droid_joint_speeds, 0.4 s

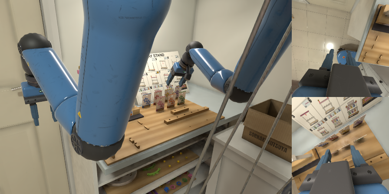R joints 18 15 96 8 -80 4, 613 -352 161, 52 -2 -85, -31 -94 -17, 64. L joints 10 13 108 0 -114 -10, 507 289 179, 12 2 -99, 0 -100 -2, 42. Torso joints 802. Base. Camera -127 353 483, 76 -53 -37, -57 -82 2

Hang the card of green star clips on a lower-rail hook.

[0.36, -0.08, -0.35, 0.40, 0.65, -1.10, 0.32, 0.00, 0.00, 0.00, 0.00, 0.00, 0.00, 0.55, 0.000, 0.000, 0.000, 0.000]
